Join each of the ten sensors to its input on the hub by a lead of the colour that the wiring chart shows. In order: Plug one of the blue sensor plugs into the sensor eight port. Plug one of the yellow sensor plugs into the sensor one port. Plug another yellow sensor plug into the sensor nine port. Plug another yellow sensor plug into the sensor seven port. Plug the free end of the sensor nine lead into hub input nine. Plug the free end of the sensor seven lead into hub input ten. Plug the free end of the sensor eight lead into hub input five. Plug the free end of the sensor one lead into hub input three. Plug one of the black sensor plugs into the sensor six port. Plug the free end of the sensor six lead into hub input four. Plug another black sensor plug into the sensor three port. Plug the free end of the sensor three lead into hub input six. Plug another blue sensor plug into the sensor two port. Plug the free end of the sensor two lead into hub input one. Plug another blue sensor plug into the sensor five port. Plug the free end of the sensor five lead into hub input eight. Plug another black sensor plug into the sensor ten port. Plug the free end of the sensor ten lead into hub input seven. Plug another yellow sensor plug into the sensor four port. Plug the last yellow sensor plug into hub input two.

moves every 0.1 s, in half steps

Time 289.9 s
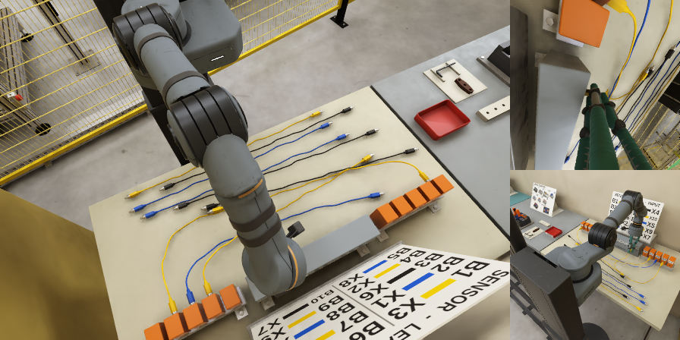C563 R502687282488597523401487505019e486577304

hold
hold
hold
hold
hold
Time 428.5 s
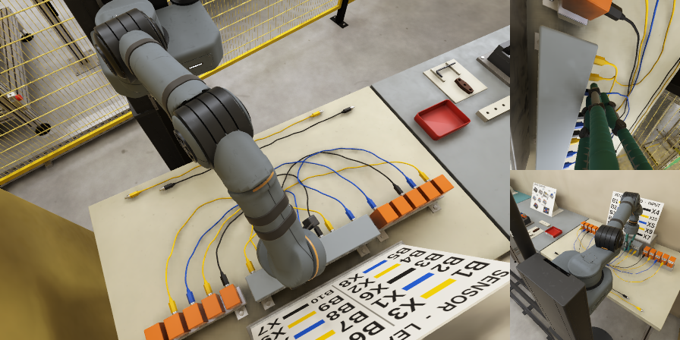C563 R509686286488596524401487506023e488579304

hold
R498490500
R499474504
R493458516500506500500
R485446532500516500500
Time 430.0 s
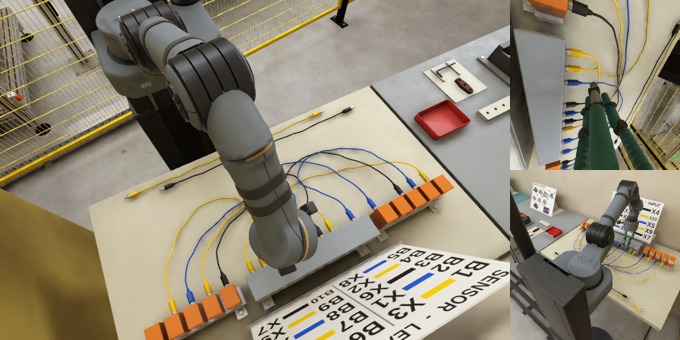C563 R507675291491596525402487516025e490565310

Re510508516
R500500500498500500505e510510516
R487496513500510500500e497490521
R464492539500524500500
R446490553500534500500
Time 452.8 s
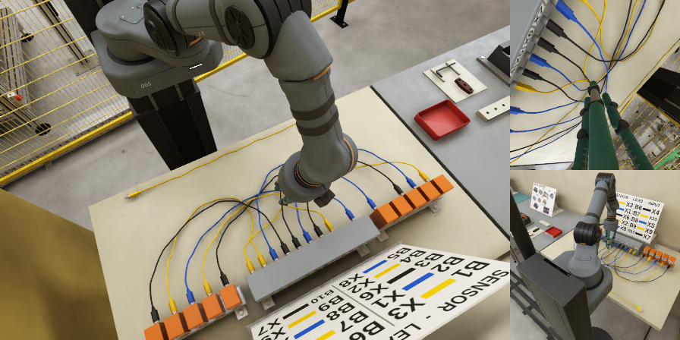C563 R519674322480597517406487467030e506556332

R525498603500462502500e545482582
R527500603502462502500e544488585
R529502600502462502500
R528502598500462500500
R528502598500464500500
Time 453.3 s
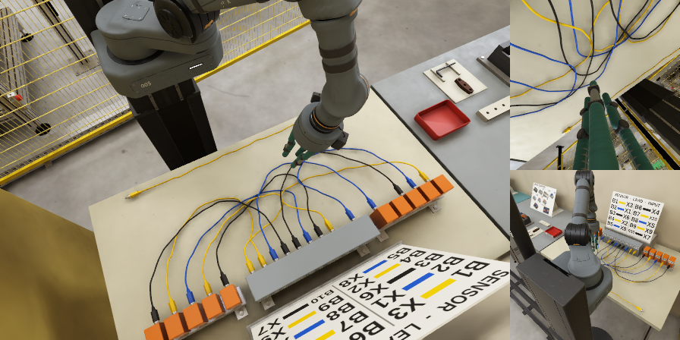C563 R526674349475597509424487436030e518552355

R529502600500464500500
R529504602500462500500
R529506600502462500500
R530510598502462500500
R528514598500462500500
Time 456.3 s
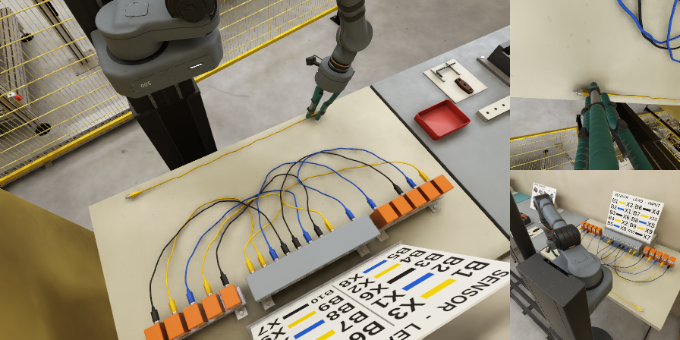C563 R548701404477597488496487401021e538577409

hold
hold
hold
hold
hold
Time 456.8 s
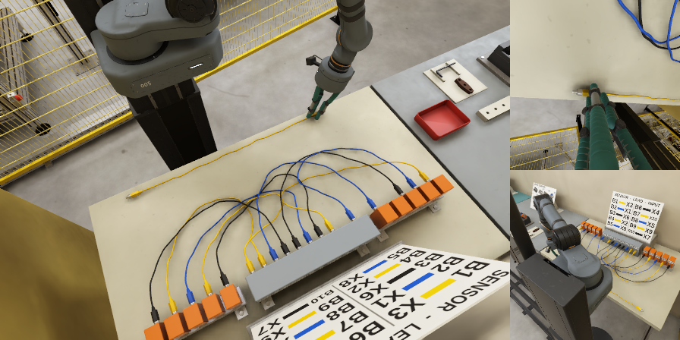C563 R548701404477597488496487401019e538577409

R500488500
R500474500500502500500
R500462500500510500500
R502454498502520500500
R504448489502530500500
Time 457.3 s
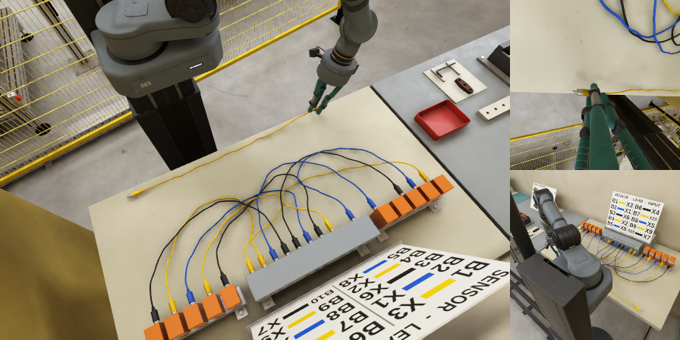C563 R549691404477597491485488402019e536570407

R506444482504536501500
R509446477504536501500
R514452472504536499500
R519460465502538500500
R521468456504536501500
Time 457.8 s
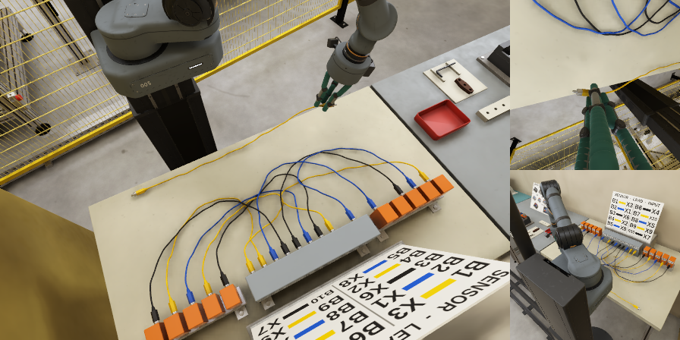C563 R553678396476597503452491412019e533561396

R524478452504536501500
R525486447504536499500
R525492447503536497500
R527494449502536498500
R527494447502536500500
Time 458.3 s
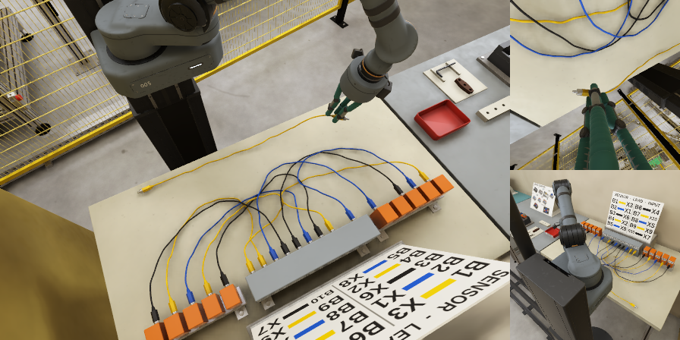C563 R560675382479597513426493433019e533562381

R527496447504536499500
R527500447503536497500
R527500447503536497500
R527498447504536499500
R529498446504536499500
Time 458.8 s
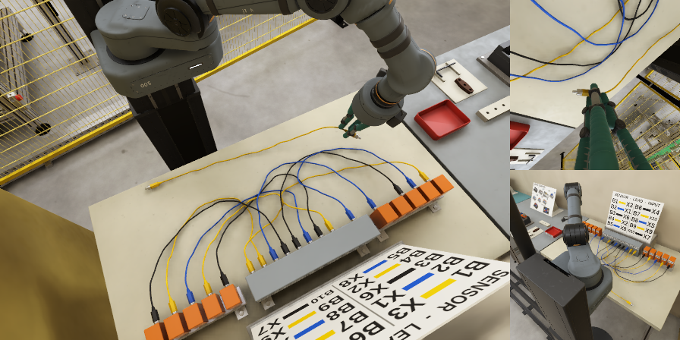C563 R567674368486596523407495462019e532568368

R529500446502536498500
R527502447502538498500
R526500451503538497500
R523500456503534497500
R517500465502530498500
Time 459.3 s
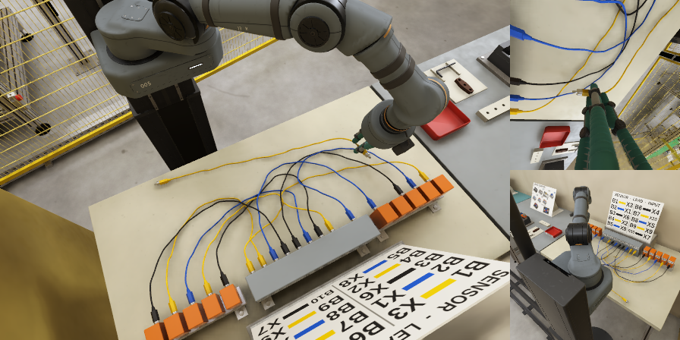C563 R574674355496596528400497495019e530575356

R513500477502524498500
R508500490500512500500
R503500495500504500500
hold
hold
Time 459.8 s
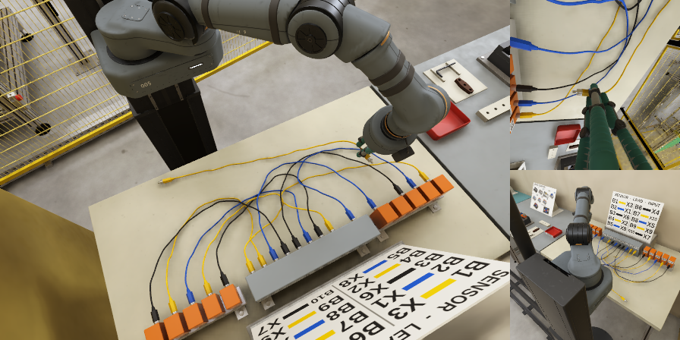C563 R575674352499596529400498504019e529576354

hold
hold
R498500500 B500501500
R496500499 B500503500
R493500497 B500504500
R491500496 B500504500
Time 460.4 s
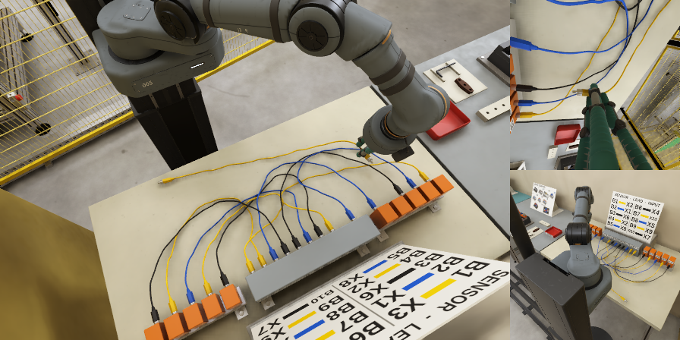C563 R575674352499596529400498504019e530575354

R491500496 B500505500
R488500494 B500507500
R486500493 B500508500
R486500493 B500508500
R484500491 B500509500
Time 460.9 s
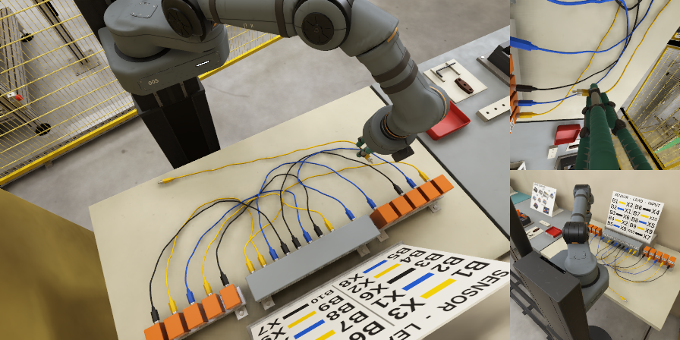C563 R575675352499596529400498504019e532573354

R479500490 B500510500
R479500490 B500511500
R479500490e492494500 B500512500
R477500489e491494498 B500513500
R475500489 B500514500
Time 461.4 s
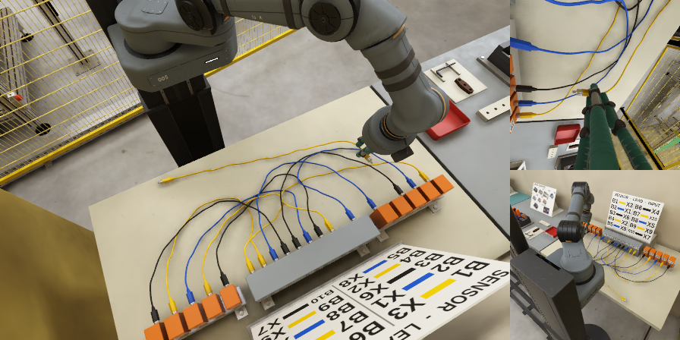C563 R575674352499596529400498504019e535570356

R475500487 B500514500
R473500488500500502500 B500514500
R472500486 B500515500
R472500486 B500516500
R473500488 B500516500
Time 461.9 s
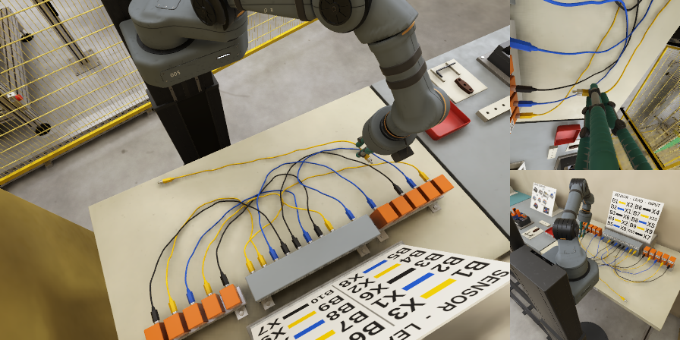C563 R575675352499596529400498504019e539566357

R470500486 B500516500
R468500485 B500516500
R468500485 B500517501
R470498486 B500517501
R472500486 B500517500
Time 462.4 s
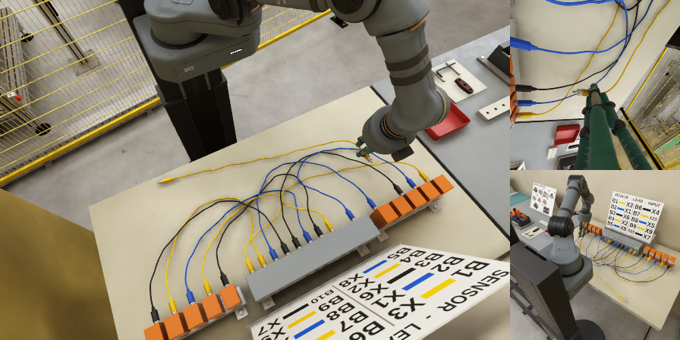C563 R575674353499596529400498504019e543563358

R470500484 B500517500
R467500483 B500517500
R468500485 B500517500
R468500487 B500517500
R470500486 B500517500
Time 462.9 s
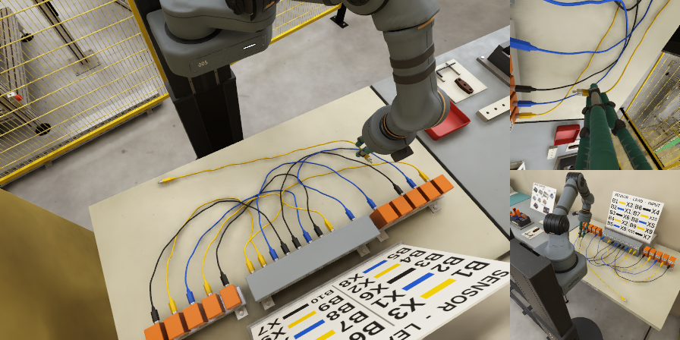C563 R575674352499596529400498504019e547560358

R472500486 B500516500
R472500486 B500516500
R472500486 B500515500
R473500488 B500515500
R475500487 B500514500
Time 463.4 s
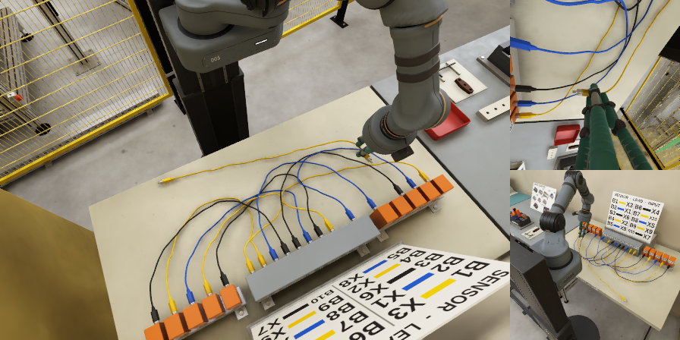C563 R575674352499596529400498504019e550559359

R475500487 B500514500
R477500489 B500513500
R477500489 B500512500
R479500490 B500511500
R479498490 B500511500
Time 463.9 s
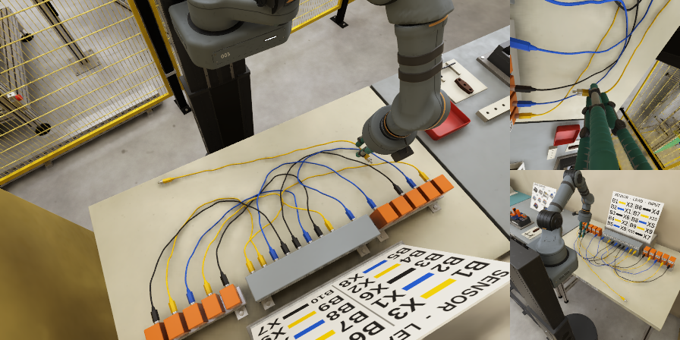C563 R575674352499596529400498504019e553557359

R482500492 B500510500
R484500493 B500509500
R486500493 B500508500
R486500493 B500507500
R488500494 B500506500
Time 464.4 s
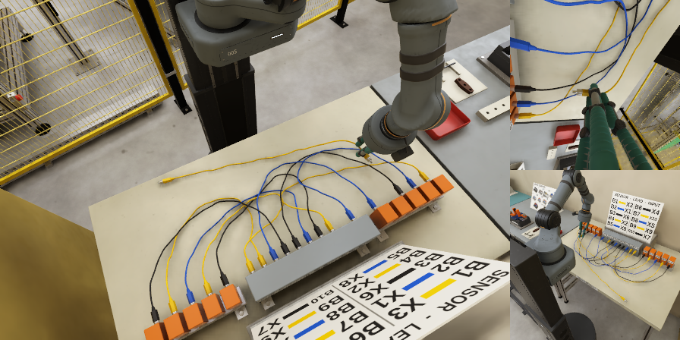C563 R575674352499596530400497504019e555557359

R491500496 B500505500
R493500497 B500504500
R495500497 B500503500
hold
hold
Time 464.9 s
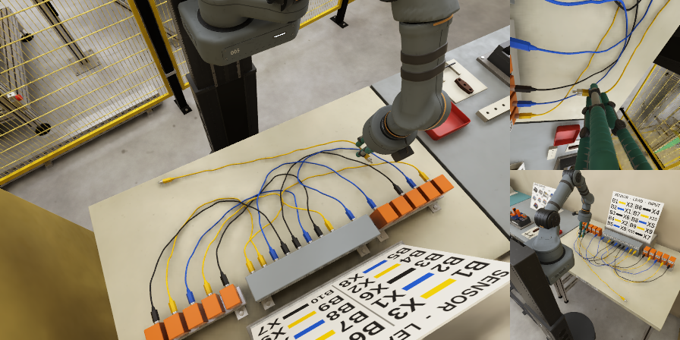C563 R575674352499596530400497504019e556556359

R498500500
hold
hold
hold
R509500484
R518500463
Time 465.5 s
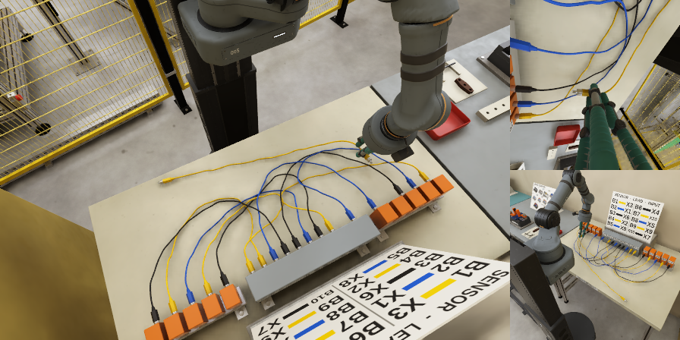C563 R576674351499596529400497504019e556557358

R526508443
R533518435
R532536440
R524552454
R517550467
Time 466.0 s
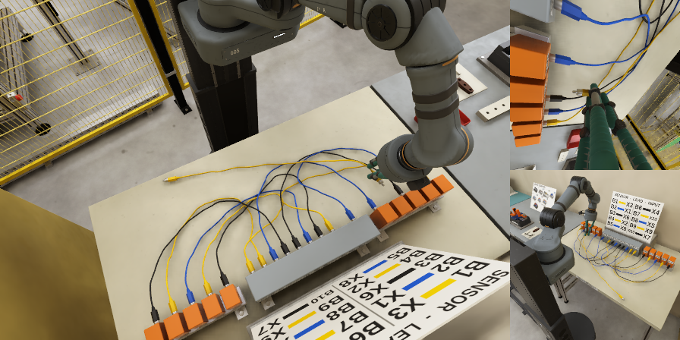C563 R583682336497595530400496503019e558572349

R511538477
R506520488
hold
R500500500
hold
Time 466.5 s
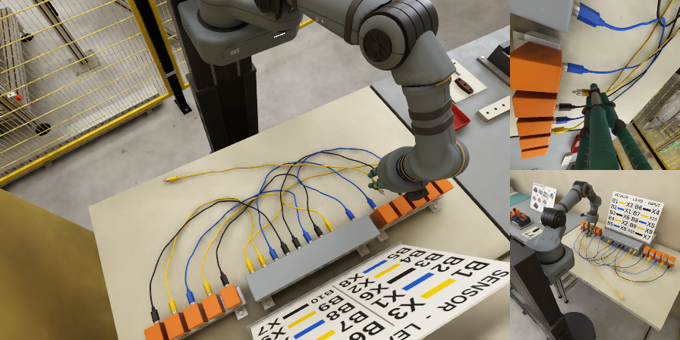C563 R585687333499596529400497504019e558577347

R502500498
R509500484
R512502473
R512502473
R511502477
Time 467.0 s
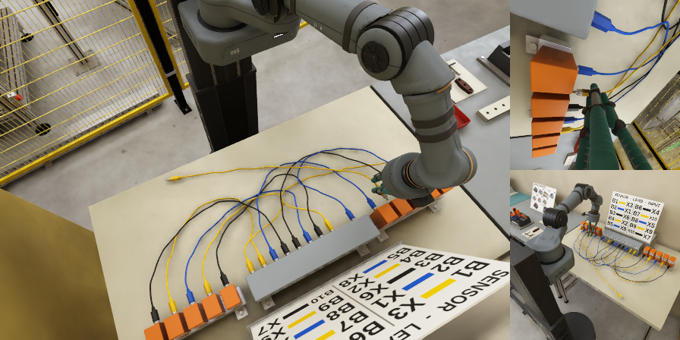C563 R587687329498595530400497504019e558582344

R510500479
R508500480
R509500475
R510500473
R509500475
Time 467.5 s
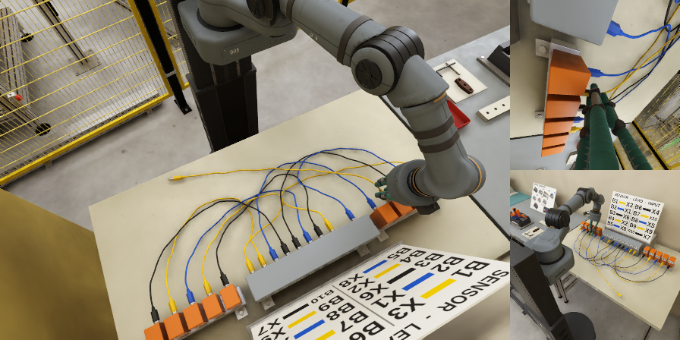C563 R588687326497595532400496504019e558589342

hold
R503500493
R498500502
R499500504
hold
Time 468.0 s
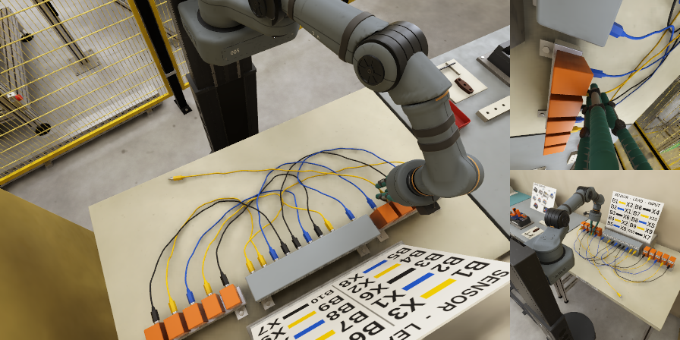C563 R589687325499596529400498504019e558585343

hold
hold
hold
R499500504500500500510
R499500504500500500506
hold
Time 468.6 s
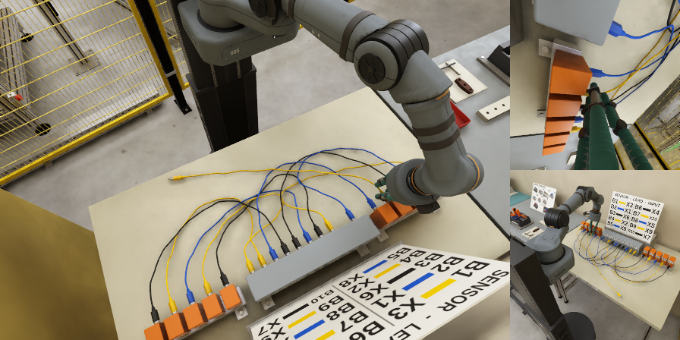C563 R588687326499596529400498504025e558585343

hold
R498488502
R497466505
R485450518500506500500
R466444538500516502500
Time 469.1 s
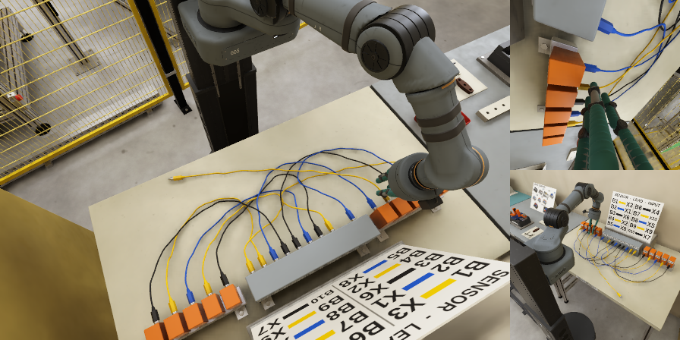C563 R587681327499596529400498506025e557577344

R443452548502526502505
R418472539503534503500
R401490526503538503500
R398496519503538503500e437460502
R397498517503536505500e436470500
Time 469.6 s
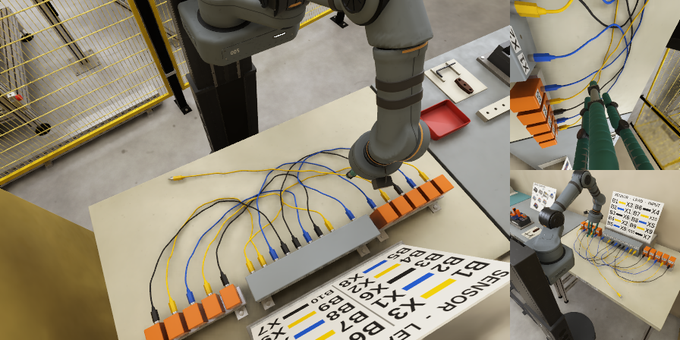C563 R565674336508595529407497536030e544557348

R400498518503536505500e434474496
R399500516503538505500
R396500513503538503500
R396500513503536503500
R398500513503536505500
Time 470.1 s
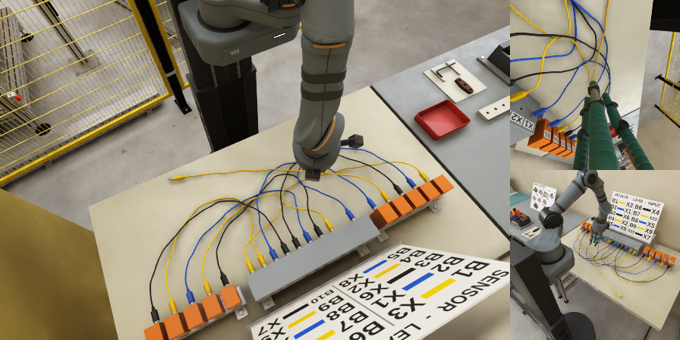C563 R537674341515595526425494566030e523551347

R399502514503536505500
R398502513501536504500
R398502511501536504500
R396502511503538505500
R396502513503538505500
